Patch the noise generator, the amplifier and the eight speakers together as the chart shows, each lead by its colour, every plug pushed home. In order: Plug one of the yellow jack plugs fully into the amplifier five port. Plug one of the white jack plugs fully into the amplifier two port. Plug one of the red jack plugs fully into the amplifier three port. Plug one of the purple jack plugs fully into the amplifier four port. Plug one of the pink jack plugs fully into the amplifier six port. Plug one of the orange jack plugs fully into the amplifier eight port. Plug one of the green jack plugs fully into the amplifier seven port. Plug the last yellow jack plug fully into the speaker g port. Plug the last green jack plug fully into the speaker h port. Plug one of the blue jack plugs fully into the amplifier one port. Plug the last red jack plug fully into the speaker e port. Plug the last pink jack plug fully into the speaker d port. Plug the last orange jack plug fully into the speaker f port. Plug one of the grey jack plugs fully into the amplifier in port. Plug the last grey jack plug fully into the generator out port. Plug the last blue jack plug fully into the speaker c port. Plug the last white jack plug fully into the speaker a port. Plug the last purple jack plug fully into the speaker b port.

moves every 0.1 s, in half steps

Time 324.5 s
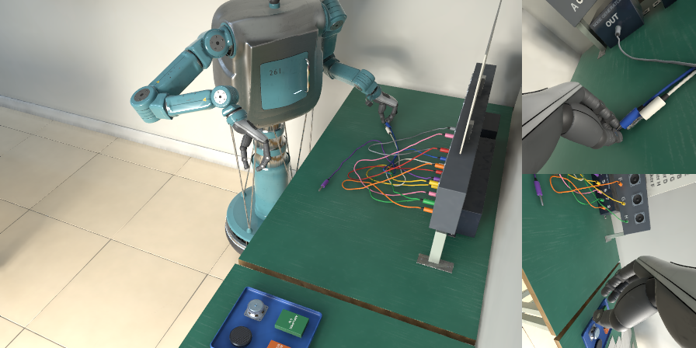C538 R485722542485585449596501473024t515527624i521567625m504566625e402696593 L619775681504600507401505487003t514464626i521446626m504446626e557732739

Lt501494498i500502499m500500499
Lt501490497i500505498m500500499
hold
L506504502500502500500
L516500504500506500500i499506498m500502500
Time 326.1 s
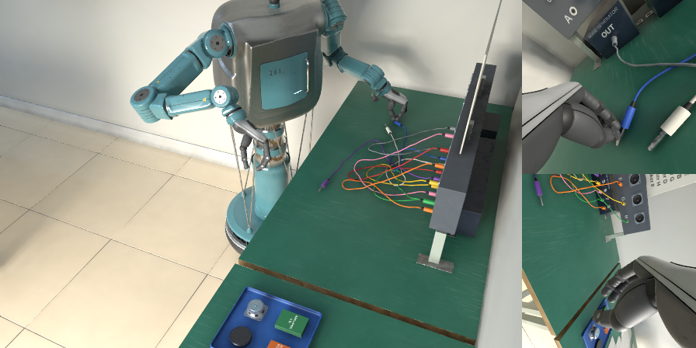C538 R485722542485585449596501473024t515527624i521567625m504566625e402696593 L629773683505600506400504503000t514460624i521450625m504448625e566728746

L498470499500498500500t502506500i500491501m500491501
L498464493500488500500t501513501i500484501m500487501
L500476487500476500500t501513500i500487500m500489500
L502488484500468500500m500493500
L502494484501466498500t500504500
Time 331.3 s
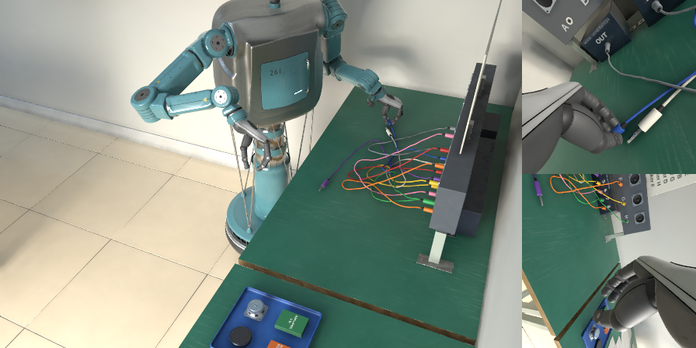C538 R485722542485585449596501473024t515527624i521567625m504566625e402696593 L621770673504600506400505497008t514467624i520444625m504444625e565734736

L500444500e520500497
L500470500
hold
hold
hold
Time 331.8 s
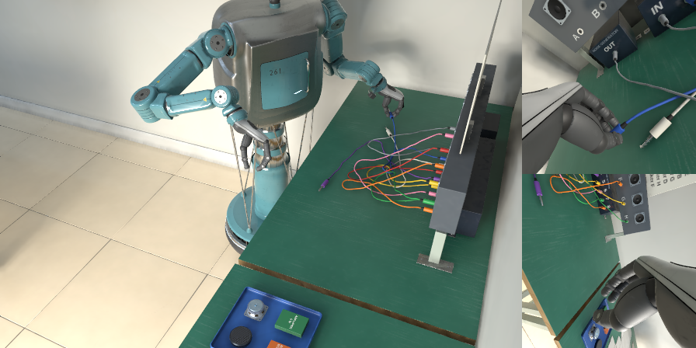C538 R485722542485585449596501473024t515527624i521567625m504566625e402696593 L621763673504600506400505497008t514467624i520444625m504444625e568734736

Lt502481493
hold
L500500500500502500500
L503496493500510500500
L506488483500520500500
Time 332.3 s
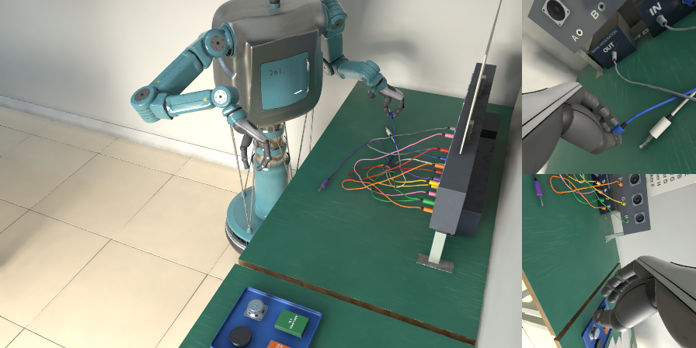C538 R485722542485585449596501473024t515527624i521567625m504566625e402696593 L622763673505600506400505500008t513467624i520444625m504444625e568734736

L510480472500536500500
L516474463500550500500
L519470456500558500500
L520468452499562502500e573462521
L520468452499564502500e578456518
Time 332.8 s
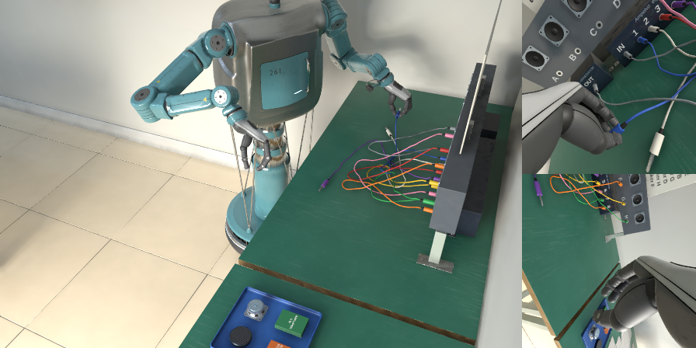C538 R485722542485585449596501473024t515527624i521567625m504566625e402695593 L626756663507600504410504542008t513467624i520444625m504444625e582728740

L520466452498564499500e575452515
L520466452498564499500
L520466452500564500500
L520468452499562502500
L521468450499562502500
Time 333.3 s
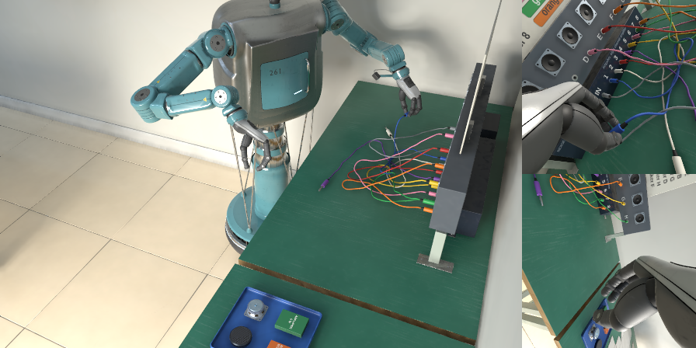C538 R485722542485585449596501473024t515527624i521567625m504566625e402696593 L631747650508600500448504585008t513467624i520444625m504444625e602714741

L521466450497564501500
L520468452498564499500
L520468452500564500500
L520466452500564500500e560442452
L522468453499562502500e549460442
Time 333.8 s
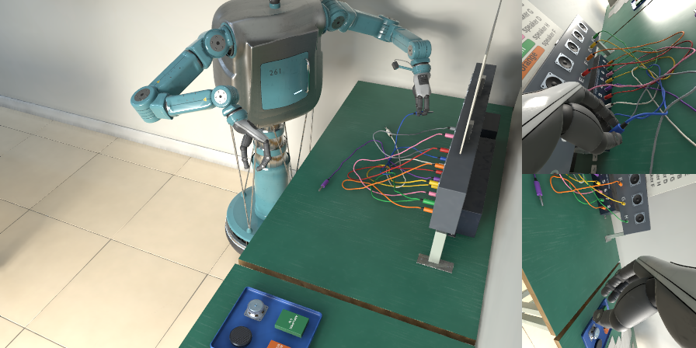C538 R485722542485585449596501473024t515527624i521567625m504566625e402696593 L637739637507600496503504600008t513467624i520444625m504444625e620697733

L523472455499560502500e538484431
L534482453498550499500e526514420
L548494452498540499500
L550506457498526499500
L547514466498512499500
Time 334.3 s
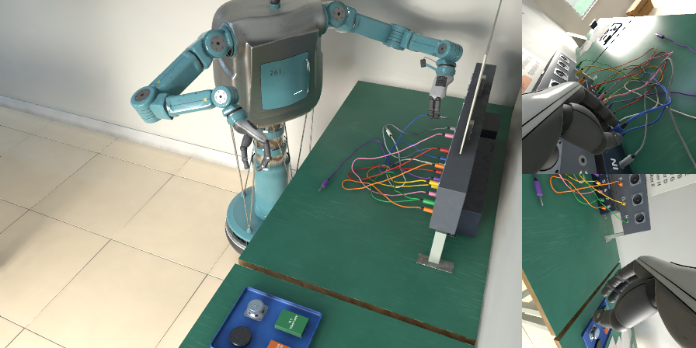C538 R485722542485585449596501473024t515527624i521567625m504566625e402696593 L646736625504600493542505590008t513467624i520444625m504444625e627699712

L530512481
L513504494
hold
hold
L506498496502496501500
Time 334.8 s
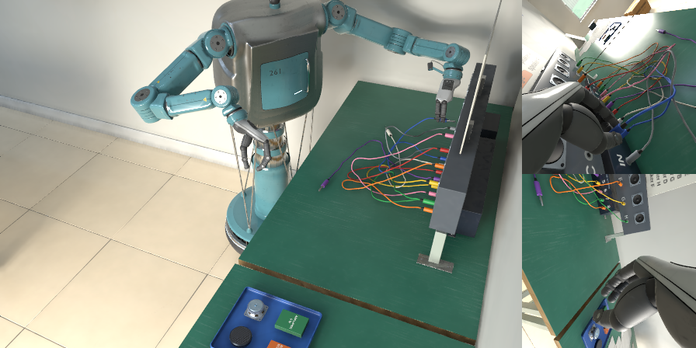C538 R485722542485585449596501473024t515527624i521567625m504566625e402696593 L650737623504600493543505590008t513467624i520444625m504444625e627701707

L510498491503494503500
L512498490
L512498492
L514500492
L513500494
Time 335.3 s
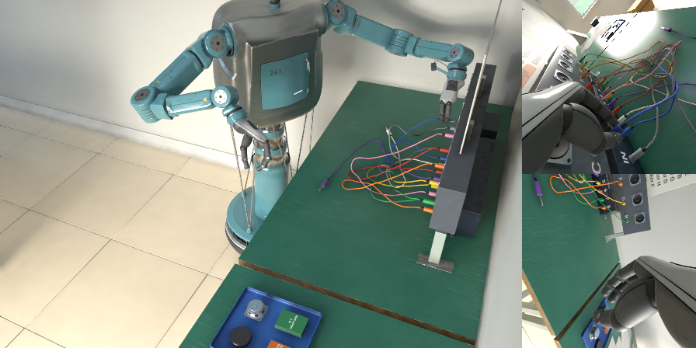C538 R485722542485585449596501473024t515527624i521567625m504566625e402696593 L653737621503600494541504591008t513467624i520444625m504444625e627701703

L508500496
hold
hold
hold
L508500496t502479493i500514495
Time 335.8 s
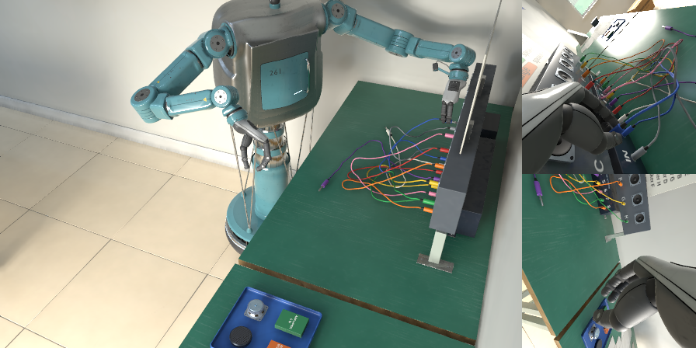C538 R485722542485585449596501473024t515527624i521567625m504566625e402696593 L654737620503600494541504591008t513467624i520444625m504444625e627701702

L514500492t502478492i500514494m501507497
L514500490506500496500i499515494
L510500491514500492500
L505500491524500488500
L503502491531500486500
